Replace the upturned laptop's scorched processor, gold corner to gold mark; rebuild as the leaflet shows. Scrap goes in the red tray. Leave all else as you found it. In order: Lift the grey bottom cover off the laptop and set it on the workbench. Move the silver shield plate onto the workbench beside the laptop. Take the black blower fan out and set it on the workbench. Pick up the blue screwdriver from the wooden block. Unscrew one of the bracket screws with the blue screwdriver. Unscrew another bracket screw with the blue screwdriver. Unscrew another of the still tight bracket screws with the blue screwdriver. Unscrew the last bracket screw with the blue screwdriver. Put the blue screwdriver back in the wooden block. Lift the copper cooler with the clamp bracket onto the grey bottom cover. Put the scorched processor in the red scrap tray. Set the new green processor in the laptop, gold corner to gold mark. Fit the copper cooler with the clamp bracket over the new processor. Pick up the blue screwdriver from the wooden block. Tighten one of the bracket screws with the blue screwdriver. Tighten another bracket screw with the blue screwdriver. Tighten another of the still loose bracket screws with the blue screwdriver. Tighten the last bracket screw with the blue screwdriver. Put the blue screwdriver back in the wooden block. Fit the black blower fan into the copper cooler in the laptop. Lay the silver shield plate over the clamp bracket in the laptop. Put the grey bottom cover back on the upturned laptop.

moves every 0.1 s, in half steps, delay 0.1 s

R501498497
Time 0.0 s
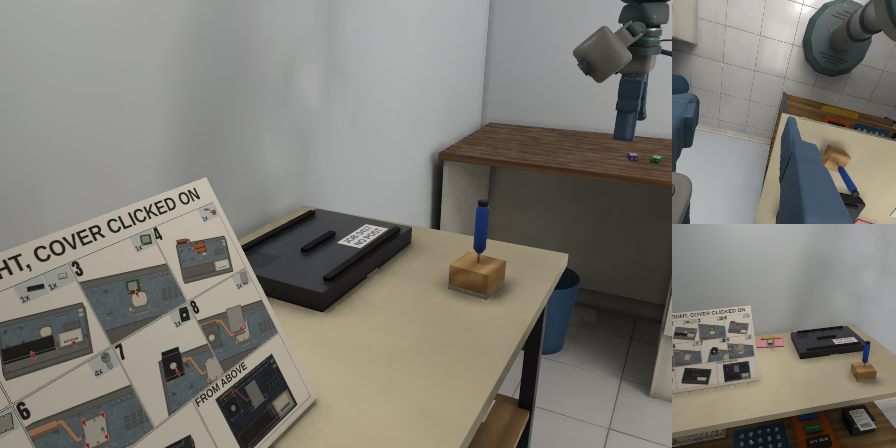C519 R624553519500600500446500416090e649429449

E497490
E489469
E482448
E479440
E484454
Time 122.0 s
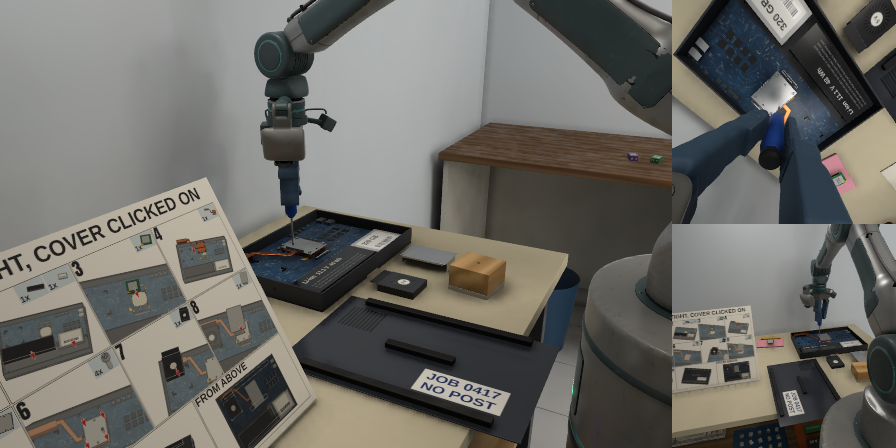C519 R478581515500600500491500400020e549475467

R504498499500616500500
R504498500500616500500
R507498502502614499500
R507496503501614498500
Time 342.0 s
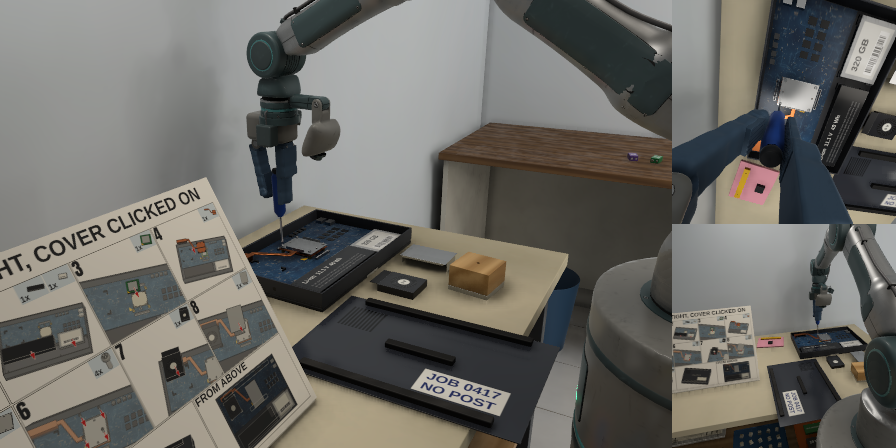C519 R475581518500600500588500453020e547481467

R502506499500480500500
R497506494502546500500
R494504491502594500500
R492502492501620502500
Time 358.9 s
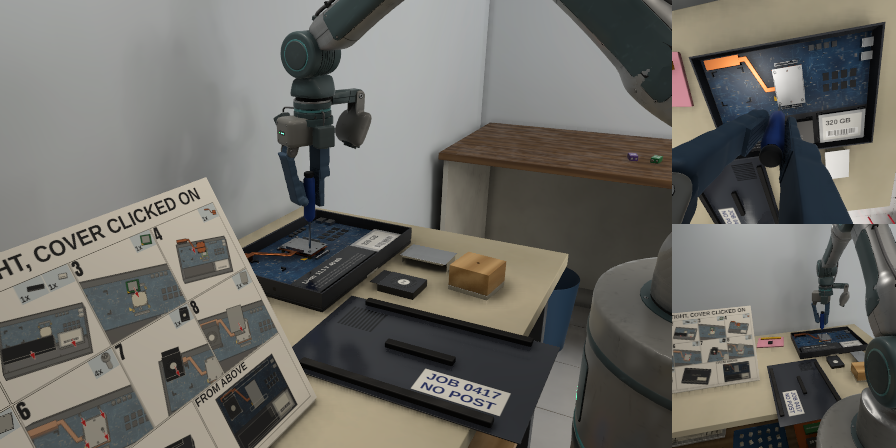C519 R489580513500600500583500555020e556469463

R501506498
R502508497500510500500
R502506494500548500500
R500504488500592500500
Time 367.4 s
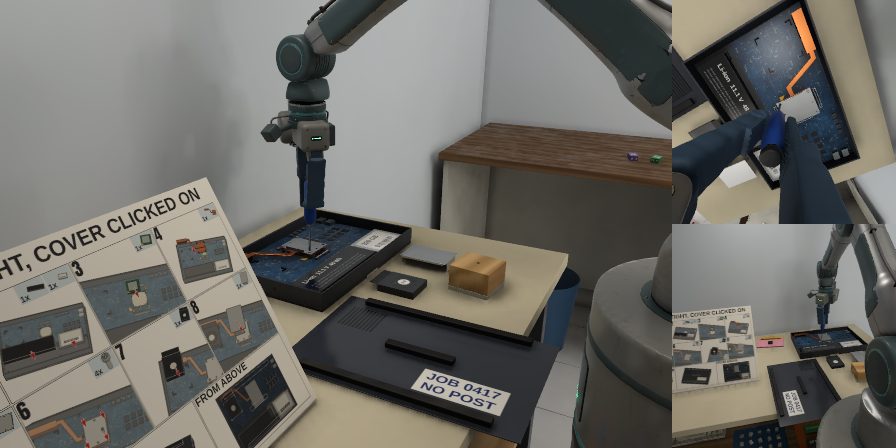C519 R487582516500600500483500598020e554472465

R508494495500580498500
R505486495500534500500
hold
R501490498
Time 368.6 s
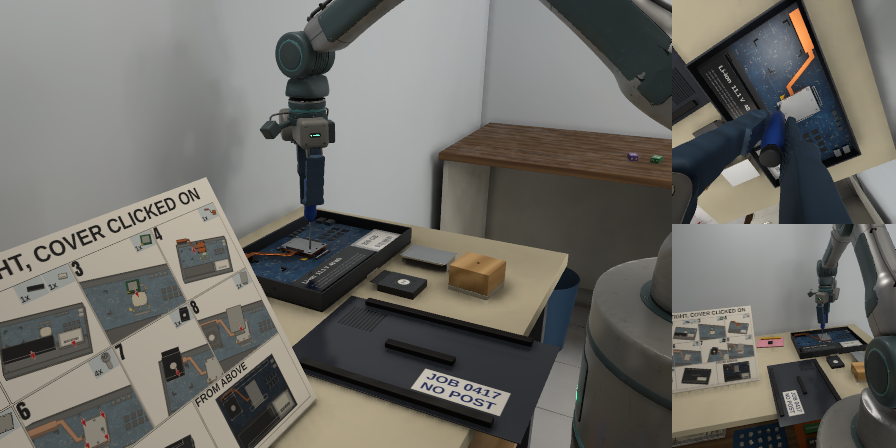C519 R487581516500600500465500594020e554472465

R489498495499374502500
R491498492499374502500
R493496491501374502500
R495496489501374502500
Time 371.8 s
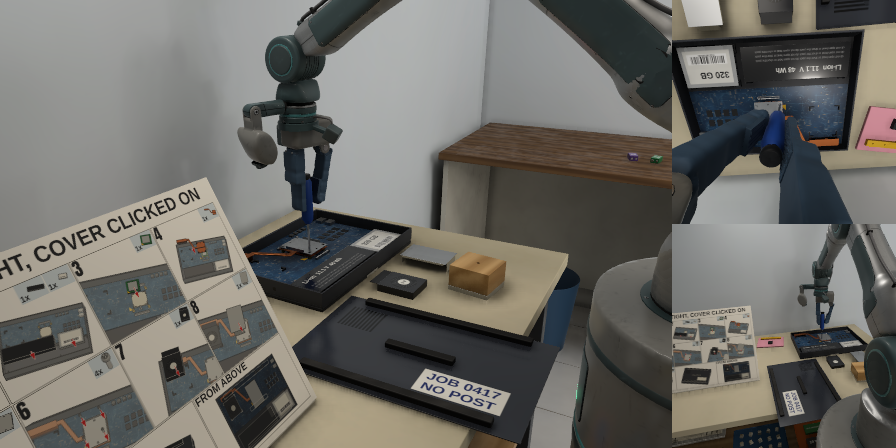C519 R484582513501600500416500445020e552473464

R505502512500628500500
R508502508502628499500
R510502506502628500500
R513502504502628500500
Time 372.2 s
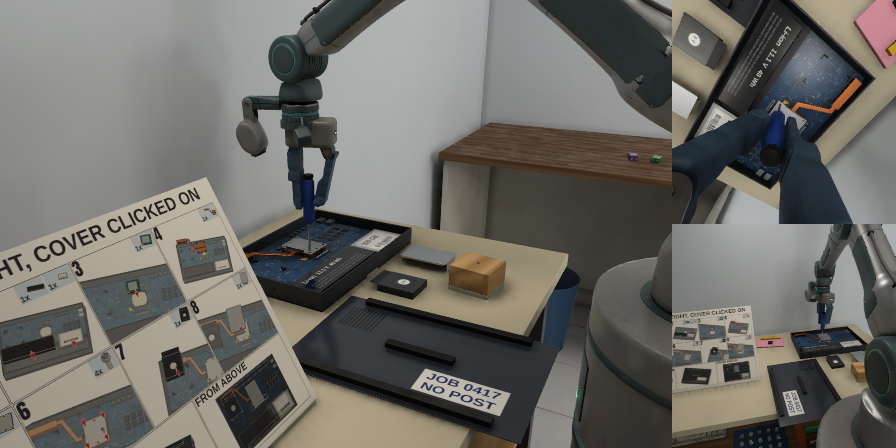C519 R484582515500600500404500530020e552474465

R514502503500628500500
R513502501502628499500
R513502498501628498500
R513502493501628498500
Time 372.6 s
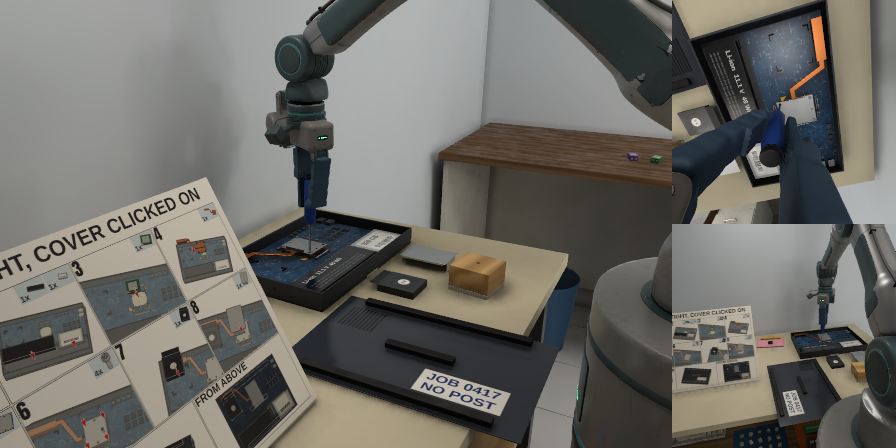C519 R487582516500600500462500592020e553473465

R512500493500620500500
R508492495500578500500
R505486495500534500500
R501486498
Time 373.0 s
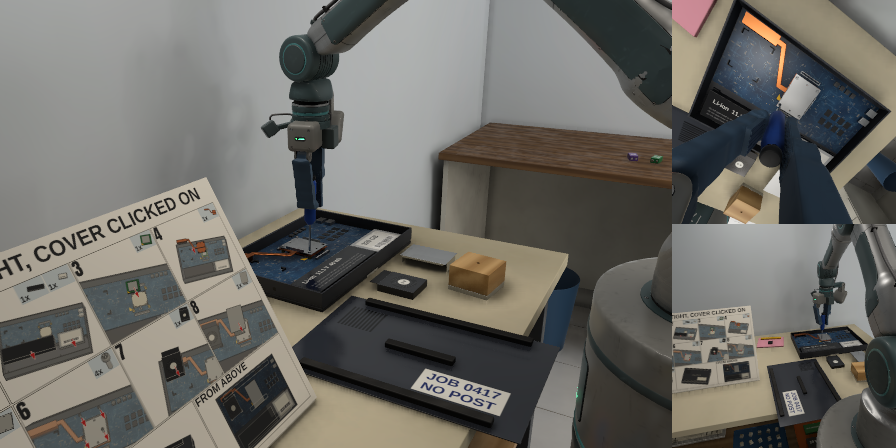C519 R488582515500600500527500596020e555471465

R501490498500500500500
hold
hold
hold
R498498501500450500500
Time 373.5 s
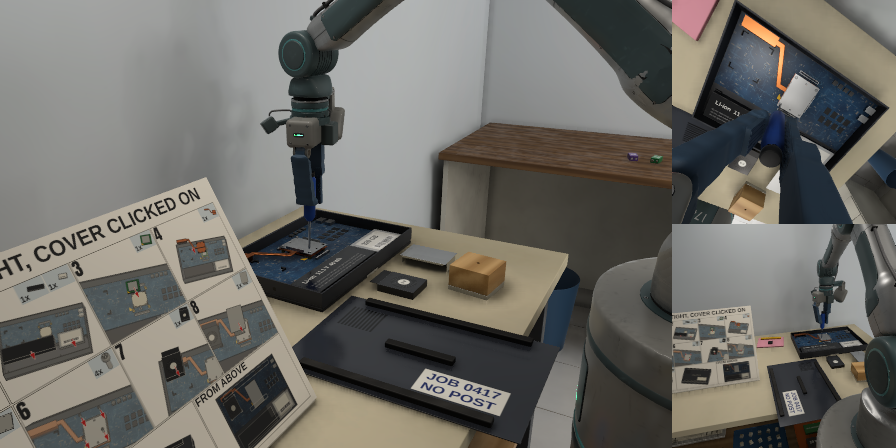C519 R488581515500600500528500596020e555470464

R495500504500400500500
R491500504500374500500
R490498502500374502500
R490496499499374502500
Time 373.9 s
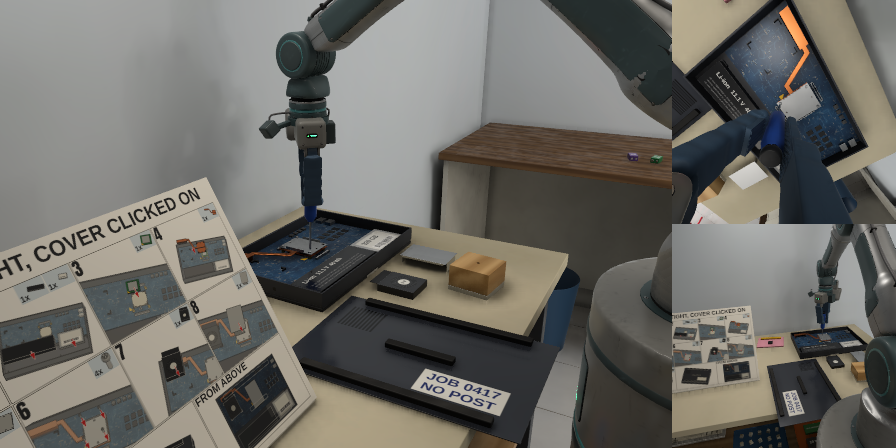C519 R487581516501600500475500597020e554472465

R491496495499374502500
R491498492499374502500
R493498491498374501500
R493498490500374500500
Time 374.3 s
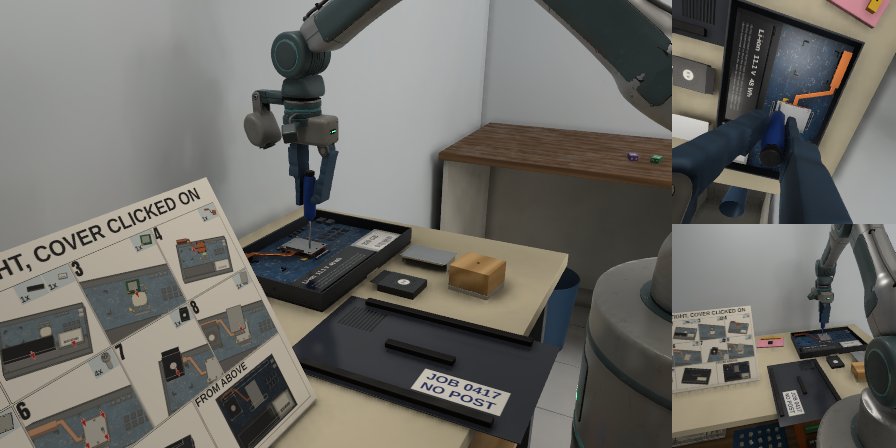C519 R485581515500600500409500542020e553472465

R495496489500374502500
R498496486500374502500
R501496486500372502500
R504498486500372500500
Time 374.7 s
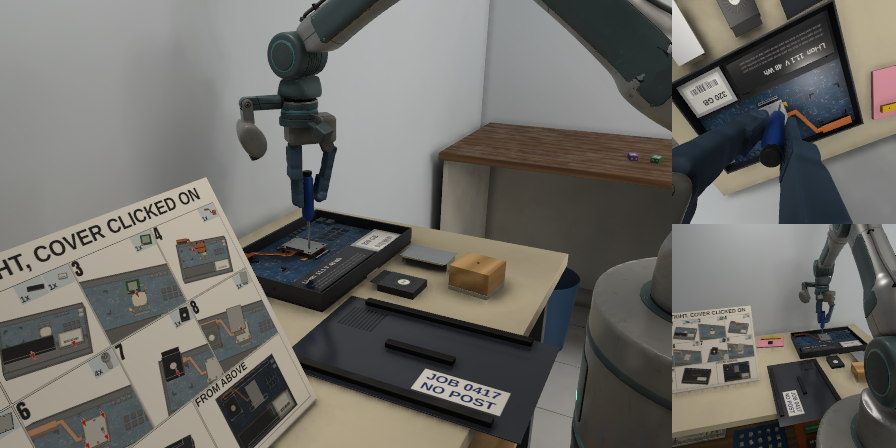C519 R484581514500600500409500458020e553472464

R507498488500374500500
R508496488500374500500
R511496490500374500500
R513498493500372500500
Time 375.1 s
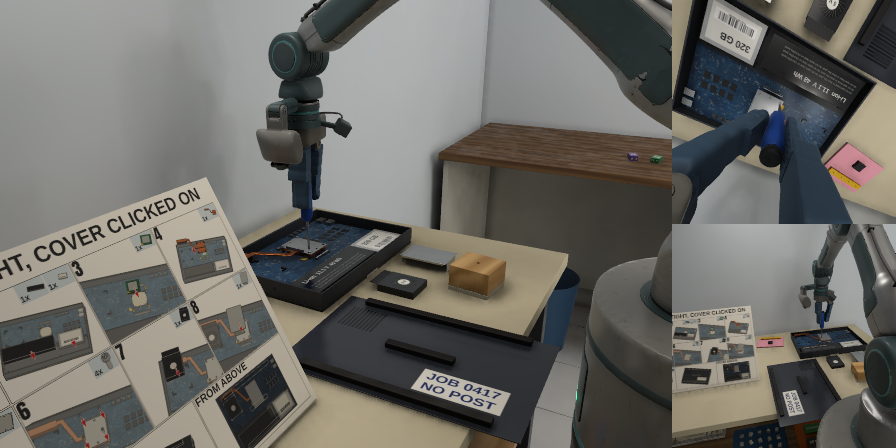C519 R484581511500600500475500403020e553471463

R514498496500372500500
R515496499500374500500
R514496502500374500500
R512500504500374500500
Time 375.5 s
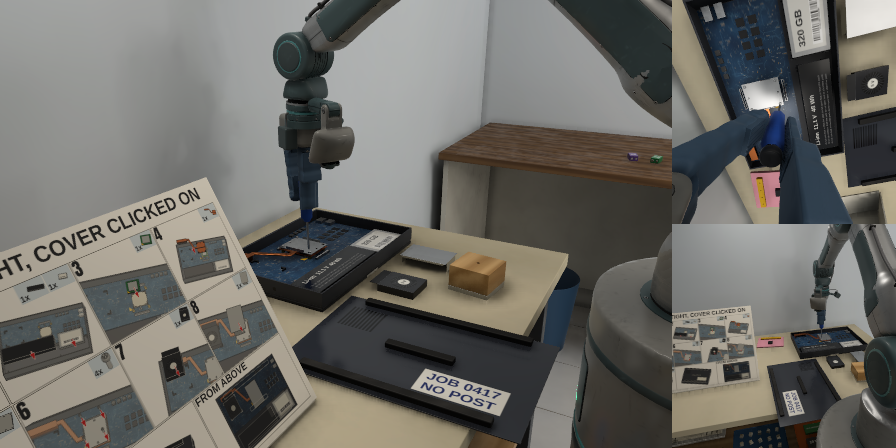C519 R487581510500600500559500419020e554469462

R510502505500382500500
R508504502500424500500
R504506499500478500500
R497506496502546500500
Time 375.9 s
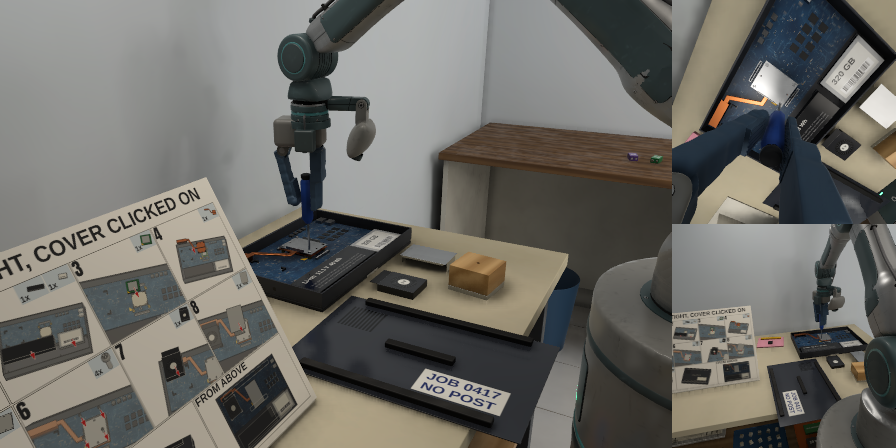C519 R488582511500600500598500482020e555469463

R495504493500594500500
R491502492500620500500
R490502494500626500500
R489502496500628500500
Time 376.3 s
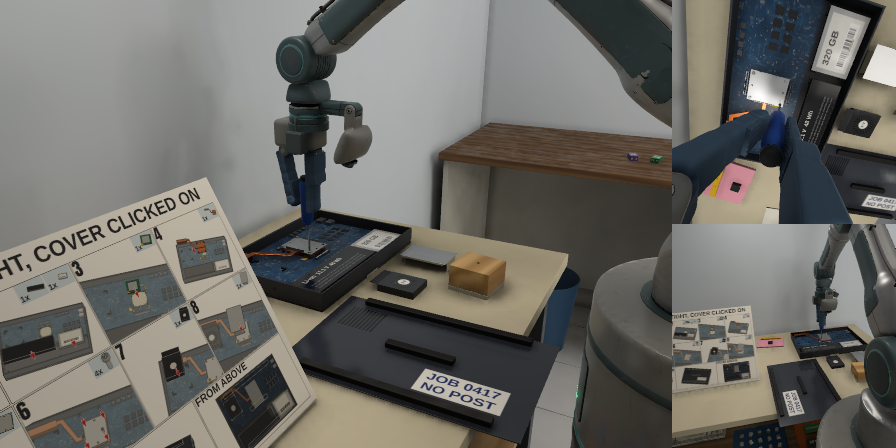C519 R487582511500600500577500437020e554470462

R490502500500628500500
R489502504499628502500
R492502506500628502500
R494502508502628502500
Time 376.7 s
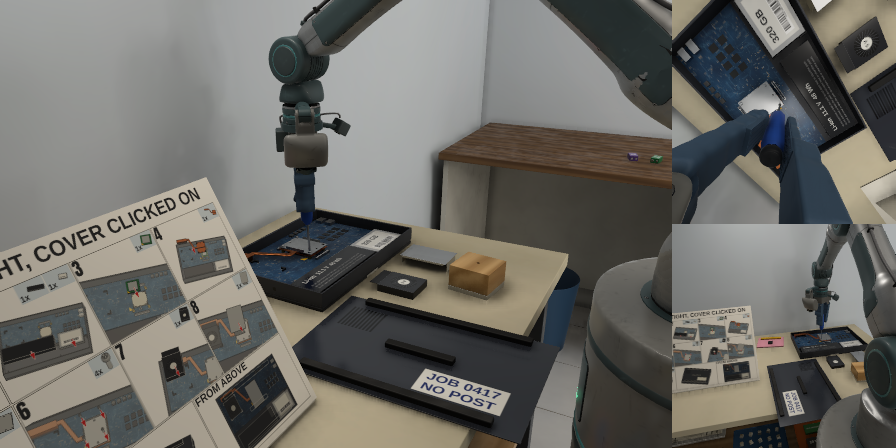C519 R485582511501600500501500400020e552472463

R496502509502628502500
R498502510502628499500
R501502512500628500500
R504502511502628501500
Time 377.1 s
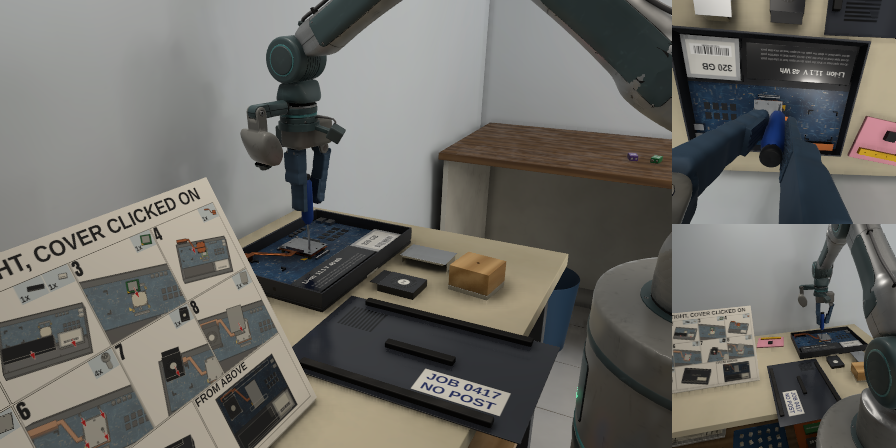C519 R484582513501600500423500436020e552473464

R506502510502628501500
R508502508502628499500
R510502506500628498500
R513502506502628500500
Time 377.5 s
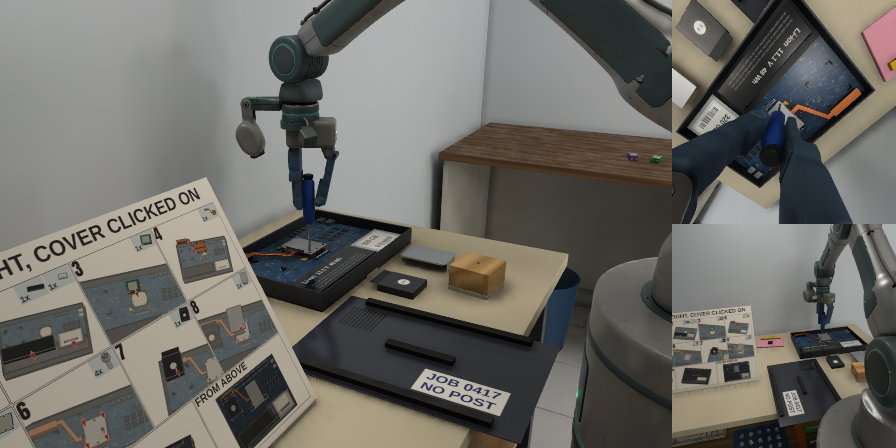C519 R484582515500600500402500518020e552473465

R514502503502630499500
R514502500502630499500
R513502498500628497500
R515502494501628498500
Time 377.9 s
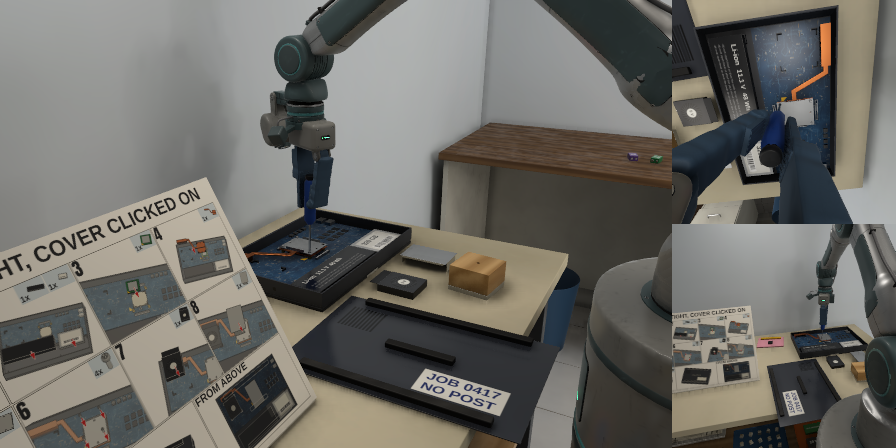C519 R486582516500600500452500588020e553473465

R512500493500620500500
R509492493500580500500
R503486495
R501486498499506498500
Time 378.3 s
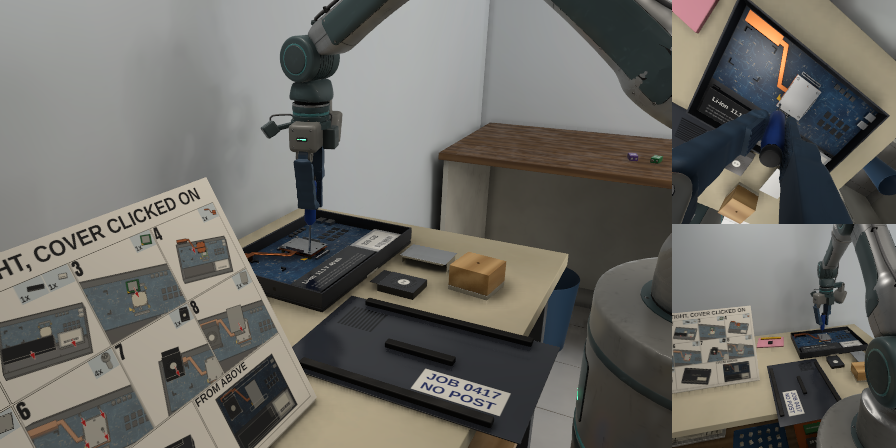C519 R488582515499600500525500597020e555471465

hold
hold
hold
R498498501501450502500
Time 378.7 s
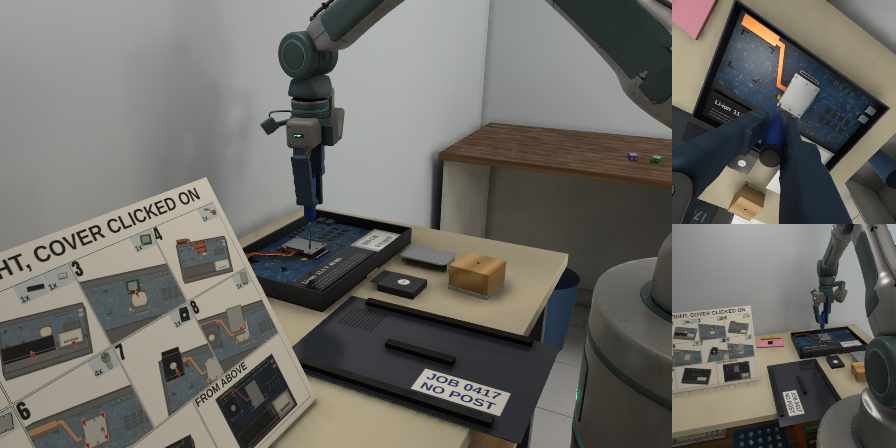C519 R488581515500600500528500596020e555471464

R495498504501402502500
R491498504500374502500
R490496502500374500500
R488496497499374502500
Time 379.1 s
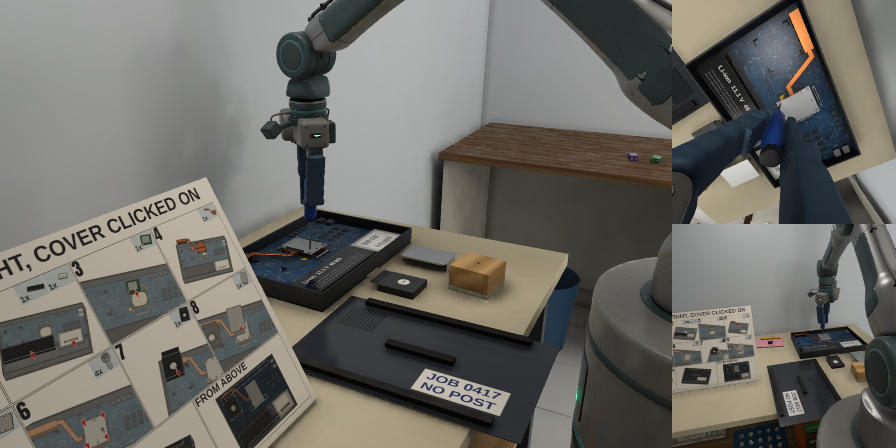C519 R487581516500600500464500593020e554471465

R489496495499374502500
R491498492499374502500
R494498492500374500500
R495498489501374502500
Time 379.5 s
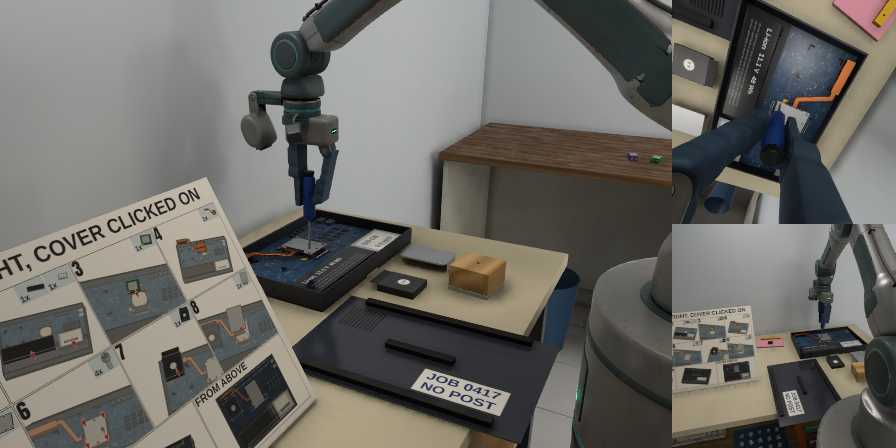C519 R484581515500600500405500532020e553472465

R497498488500374502500
R498496486500374500500
R501498486500372500500
R504498486500372500500
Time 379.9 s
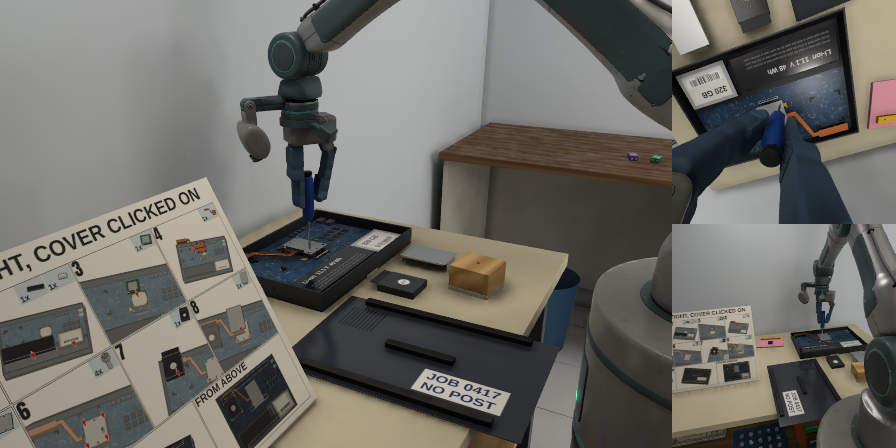C519 R484581513500600500415500448020e553472464

R507498488499374502500
R510496490500374500500
R511496490500374500500
R513496493500372500500
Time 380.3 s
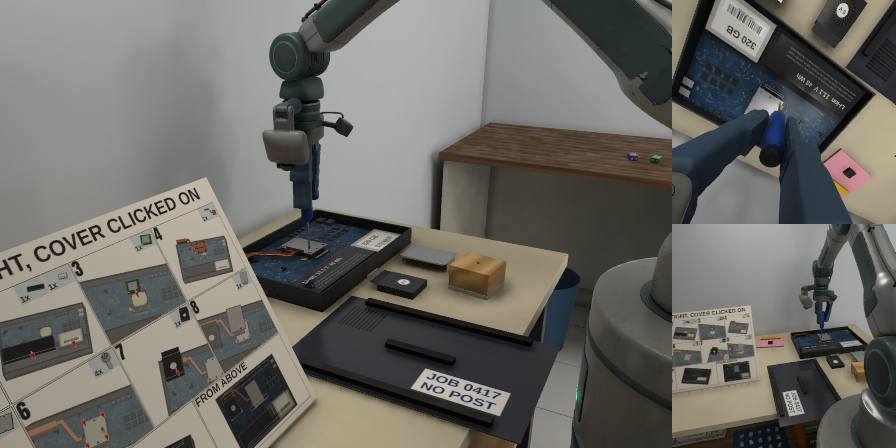C519 R485581511500600500486500401020e553471463

R512496496500372500500
R514498501500374500500
R514498502500374500500
R512498504500374500500
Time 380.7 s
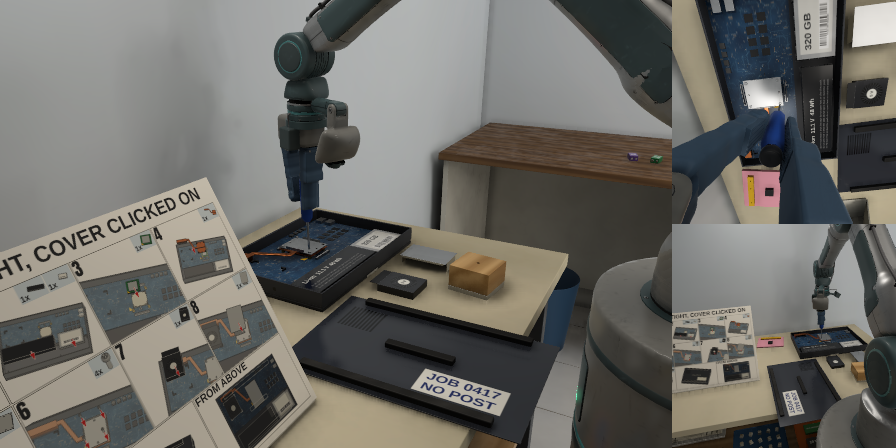C519 R487581511500600500568500426020e554469462

R510500505500380500500
R506504503500424500500
R504506499501478502500
R499506494502546502500
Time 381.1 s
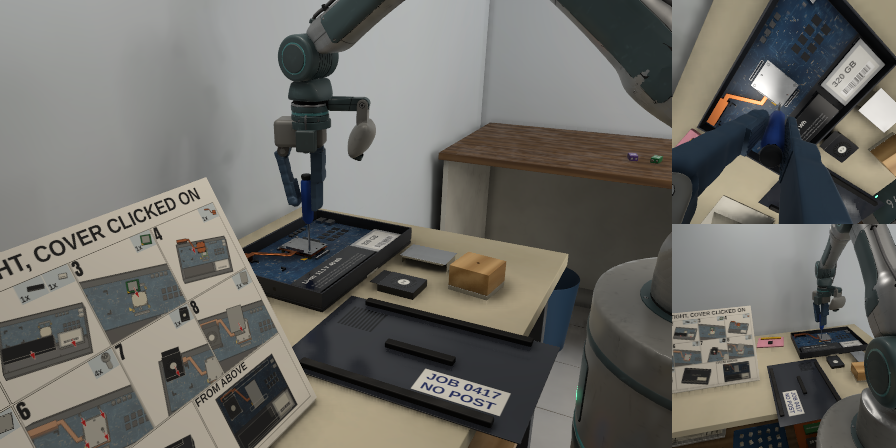C519 R489582512500600500599500484020e555469463

R495502493502596500500
R490502493499622498500
R489502497498626501500
R490502498498626501500
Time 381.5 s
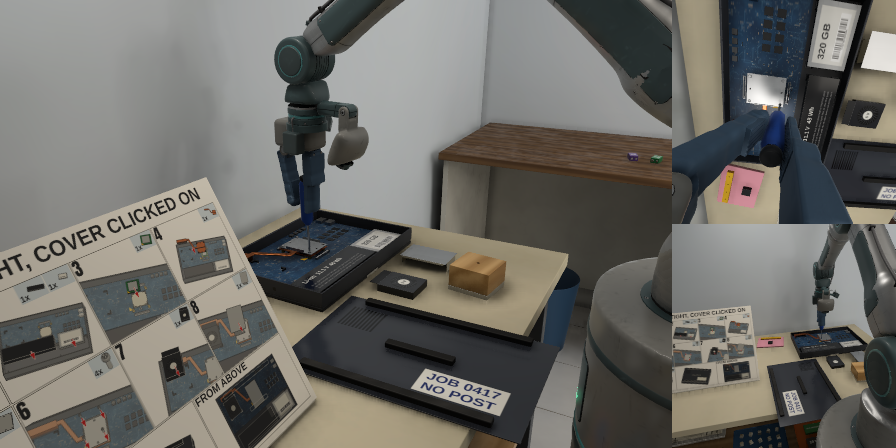C519 R487582510501600500569500428020e554470462

R490502500500626503500
R490502502500626500500
R491502504500628500500
R494502508500628500500
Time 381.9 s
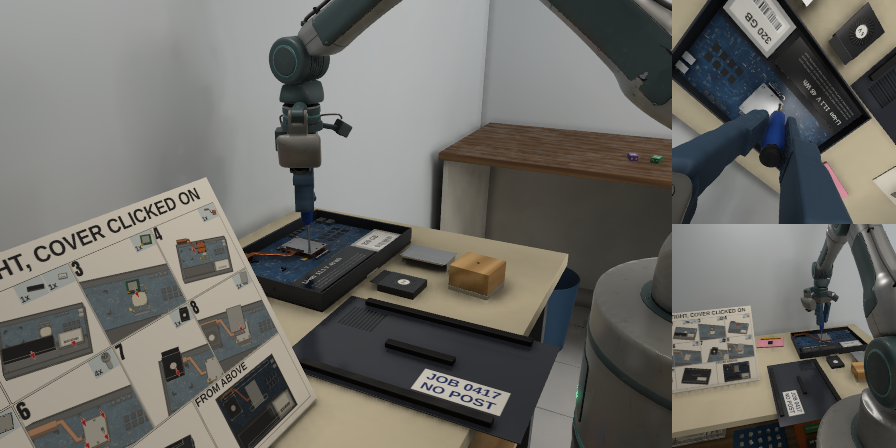C519 R485582511501600500489500401020e553471463

R496502509500628502500
R499502512501626502500
R501502512501626502500
R504502511502626501500
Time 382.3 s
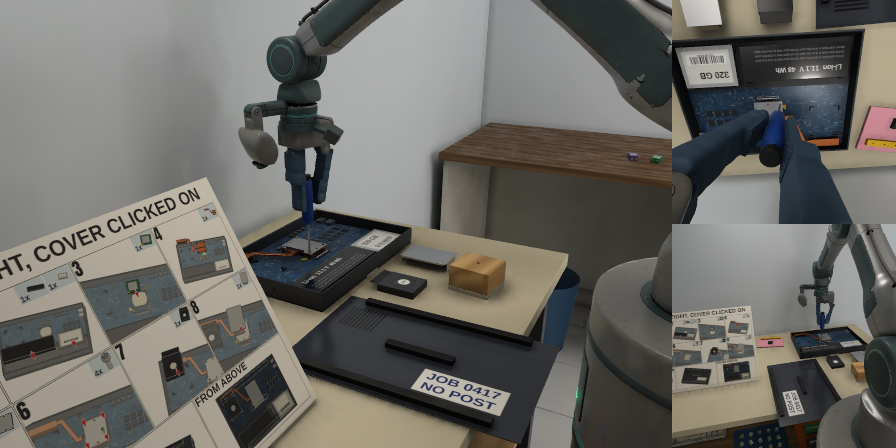C519 R484582513500600500416500445020e552473464

R506502510503628499500
R508502508500628498500
R510500508500626498500
R513500506502626500500
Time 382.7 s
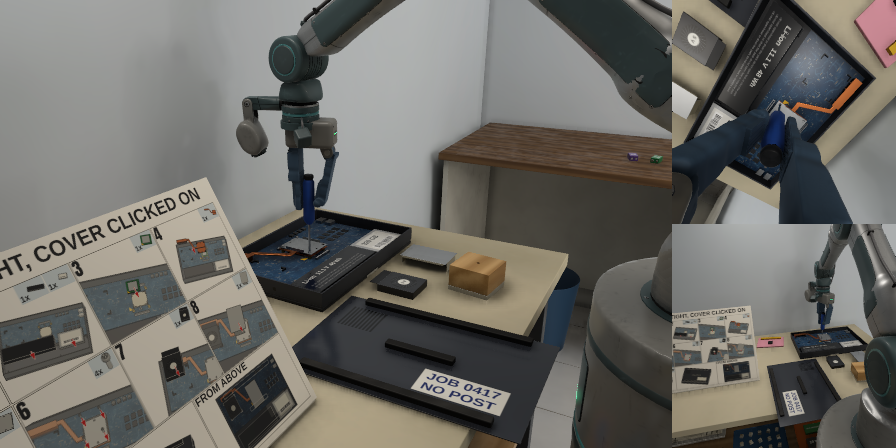C519 R484582515500600500405500530020e552474465

R514500503502628499500
R514500499502628499500
R514500496500626500500
R515500494501626498500
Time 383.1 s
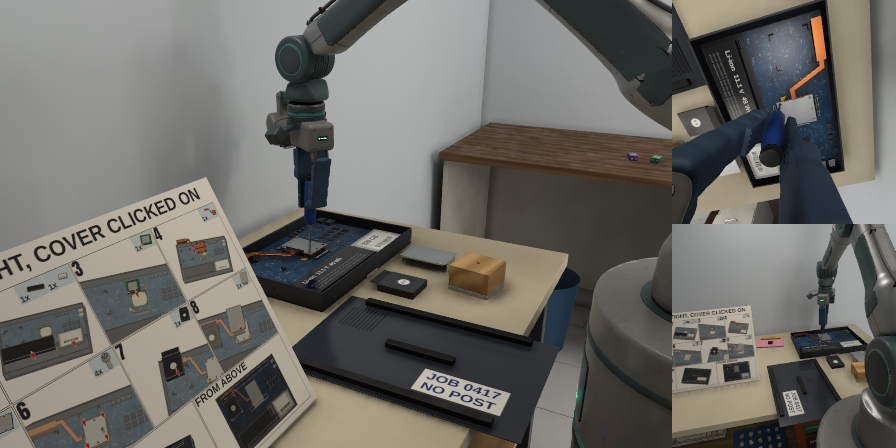C519 R487582516500600500462500593020e553472465

R512500493501618498500
R508492494500578498500
R504486497
R501484498499506498500
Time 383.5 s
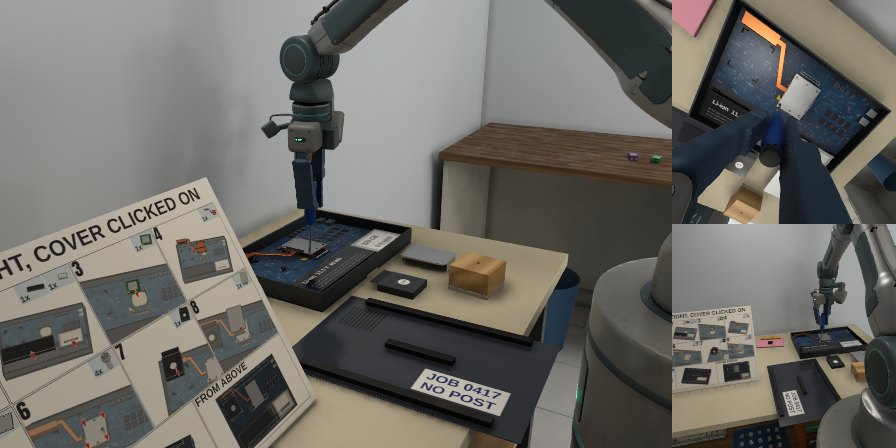C519 R488582515500600500528500596020e555471465

R501490498500500500500
hold
hold
hold
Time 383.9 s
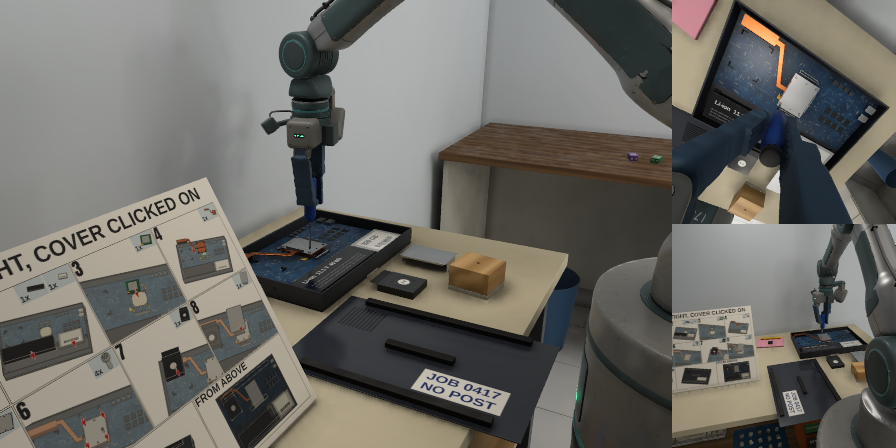C519 R488581515500600500528500596020e555470464

R496498501498450501500
R493498504498400501500
R491500504498374502500
R490498502500374502500
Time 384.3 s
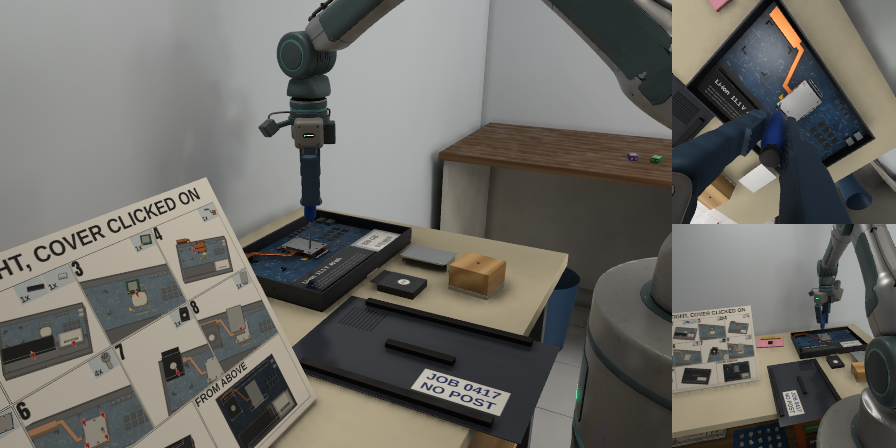C519 R487581516500600499485501599020e554471465

R490496497501374502500
R489496495501374503500
R491498492499374502500
R491498492500374500500
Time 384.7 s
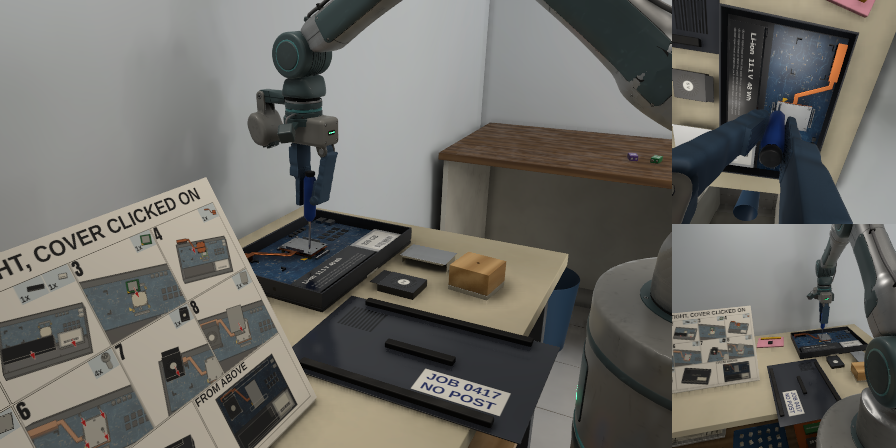C519 R485581515500600500415500552020e553472465

R495498489500374500500
R497496488500374502500
R500496486500374502500
R501498486500372502500
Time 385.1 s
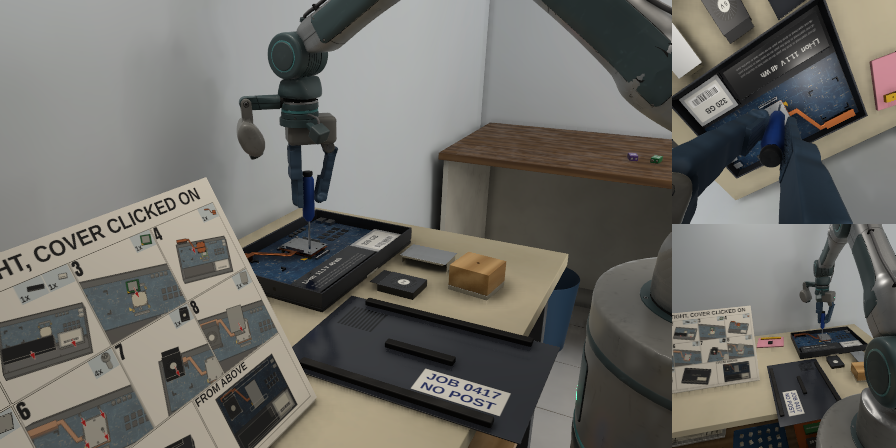C519 R484581514500600500405500468020e553472464

R504498486500372500500
R507498488500374500500
R510496490500374500500
R511496490500374500500
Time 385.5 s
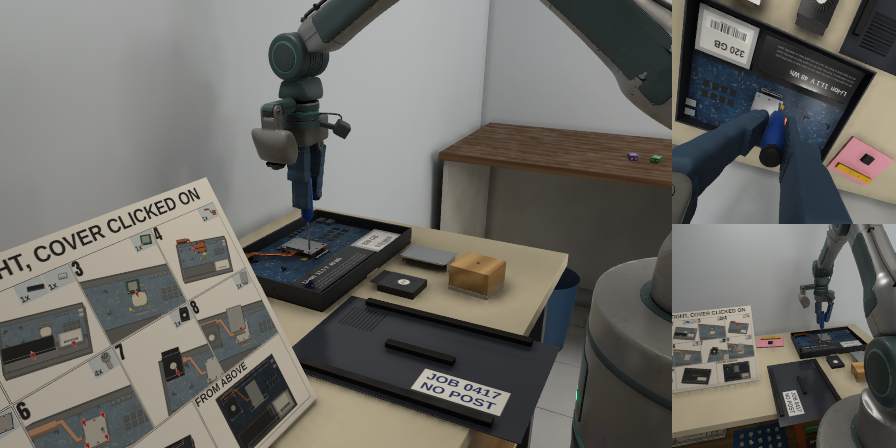C519 R484581511500600500465500406020e553471463

R513496493500372500500
R514498496500372500500
R514498501500374500500
R513498501500374500500
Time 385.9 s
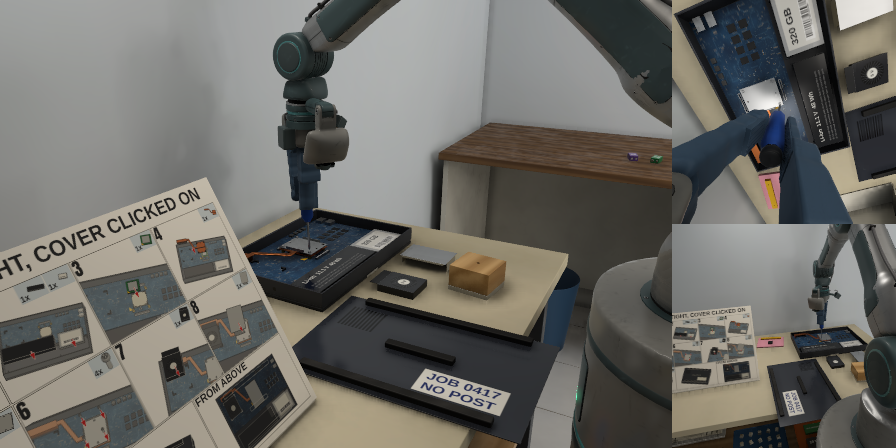C519 R487581510500600500550500414020e554470462

R512498504500374500500
R511500504500380500500
R506498503501422502500
R502498501501468502500
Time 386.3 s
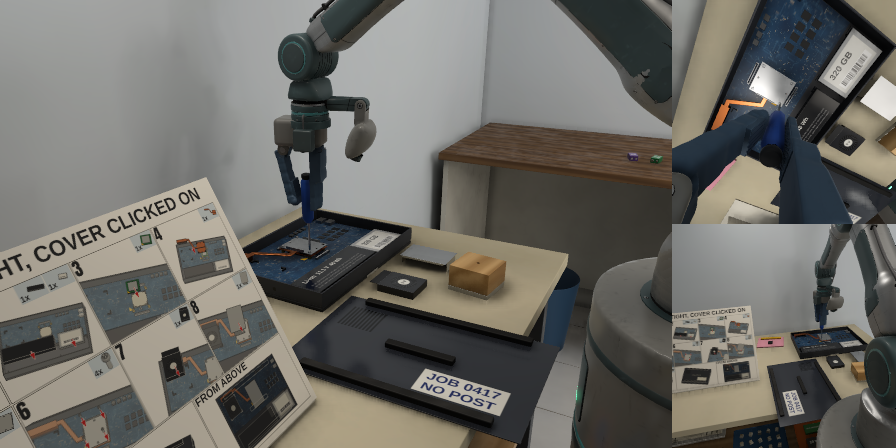C519 R489581511500600500598500480020e555469463

R502496500
R502498498500498500500
hold
hold
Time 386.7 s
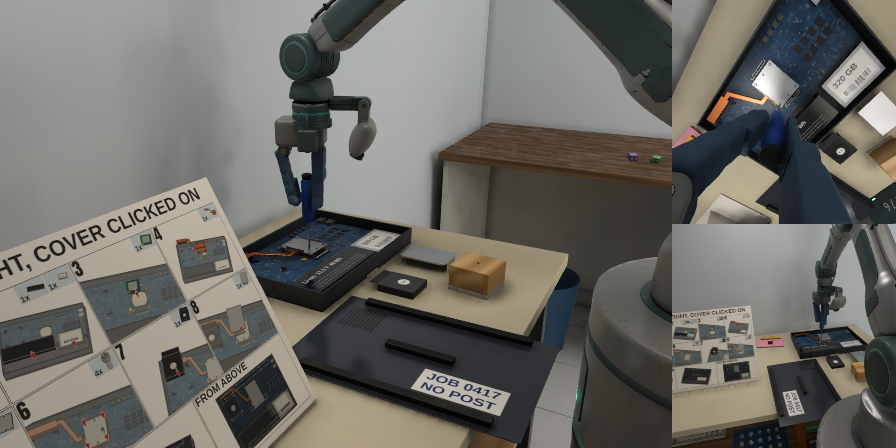C519 R489581511500600500599500486020e555469463

hold
R502500500500502500500
R502506498500512500500
R499506496500552500500
R495504493500596500500
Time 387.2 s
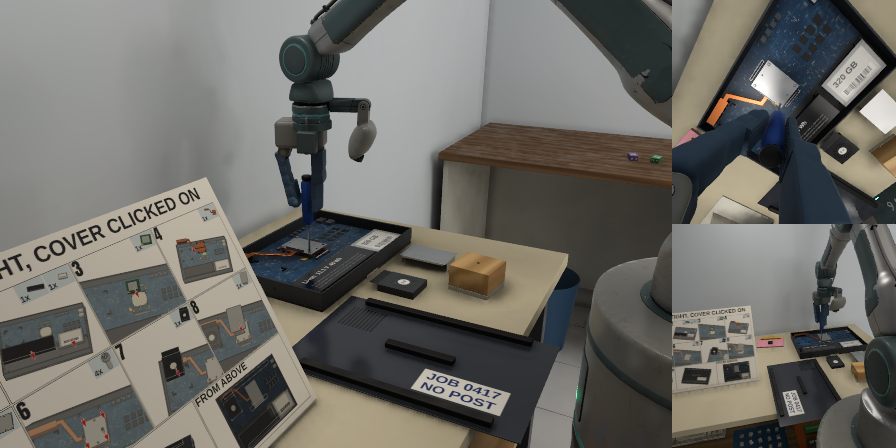C519 R489582511500600500598500480020e555469463

R491502492499620498500
R490502494499626498500
R490502498500626500500
R490502500500626500500
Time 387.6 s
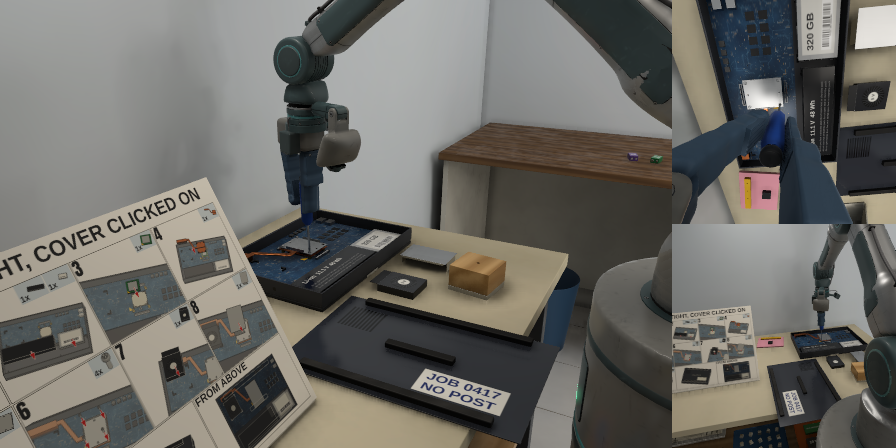C519 R486582510500600500552500415020e554470462

R491502505500626500500
R492502506500628500500
R494502508500628502500
R496502509500628502500
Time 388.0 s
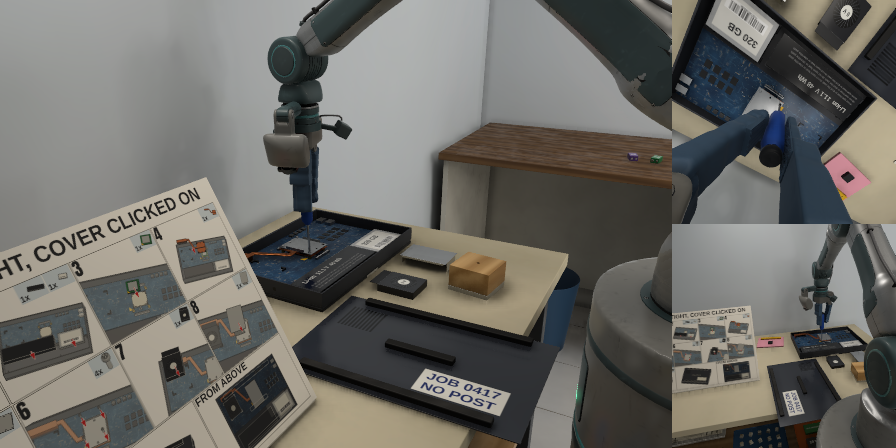C519 R484582511501600500468500405020e552472463

R498502510500628500500
R500502510502622499500
R502502507501594498500
R504502505502566501500
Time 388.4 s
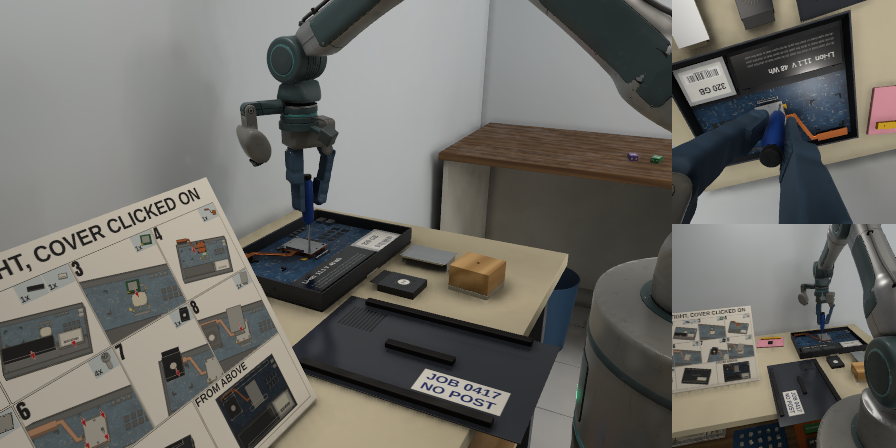C519 R484582514500600500408500461020e552473464

R501498498500492500500
R501498496500472500500
hold
hold
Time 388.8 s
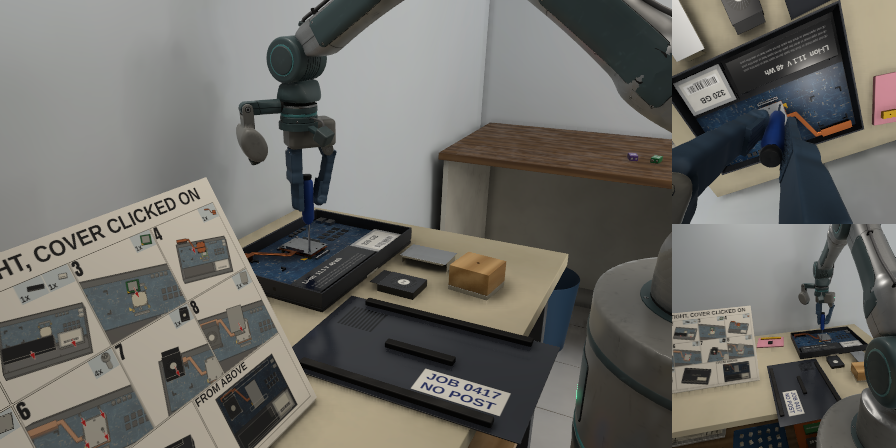C519 R484582514500600500407500464020e552473464

hold
R503500503500548500500
R504502506500588500500
R505504505502576501500
R502504500502534500500
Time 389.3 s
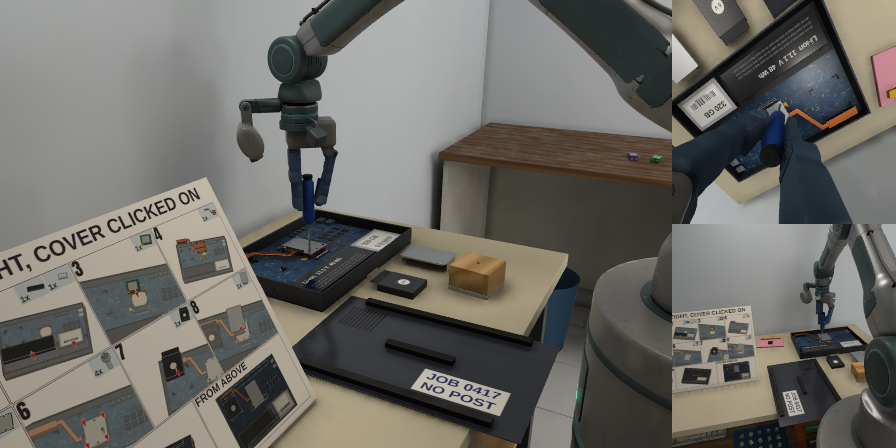C519 R484582514500600499400500491021e552474465

R502504500
hold
hold
R502500498500486500500
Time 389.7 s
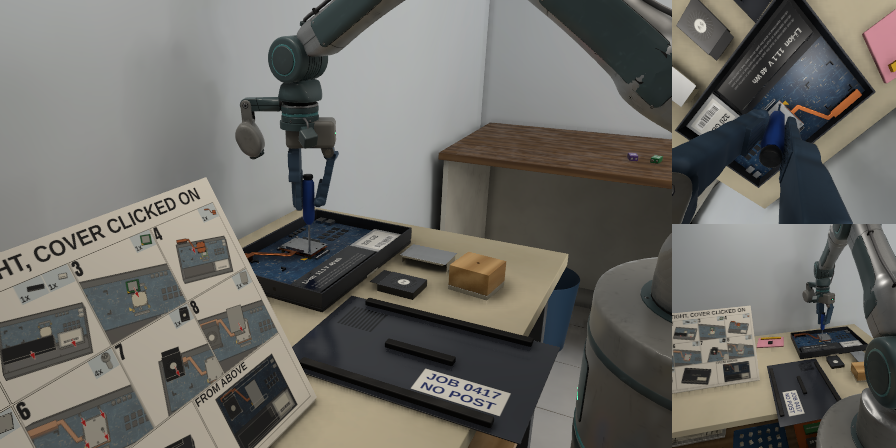C519 R484582515500600500400500506020e552474465

R500496496500472500500
R500490496500476500500
R500482498502482500500
R498484502500454502500
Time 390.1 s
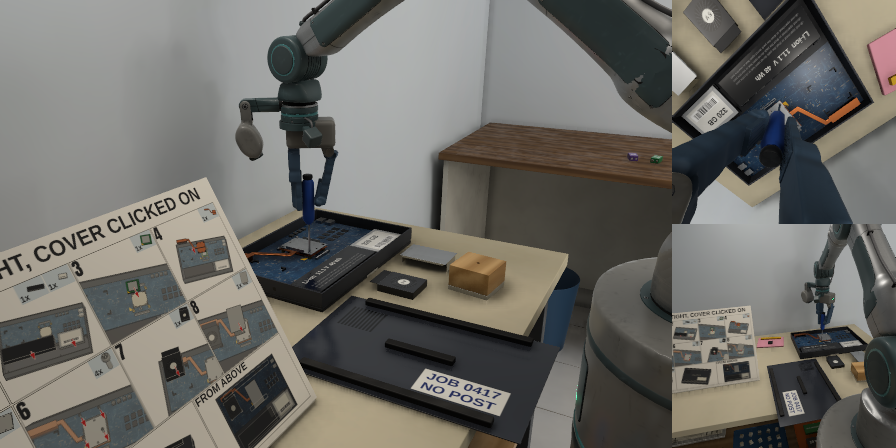C519 R484582514500600500400500493020e552473465

R495490506500414502500
R495498507500390500500
R495498507500386500500
R496498507500386500500
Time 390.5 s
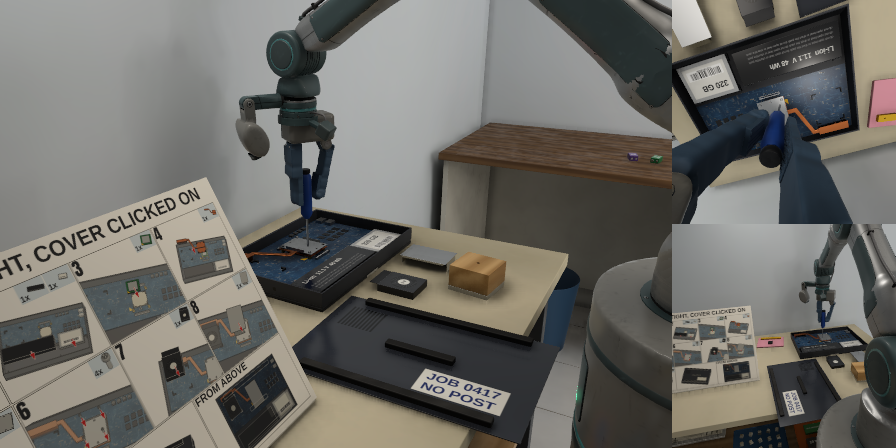C519 R483580516500600500415500447020e552474465

R497496509500386500500
R501496509500386500500
R503498512500386500500
R505498513500386502500
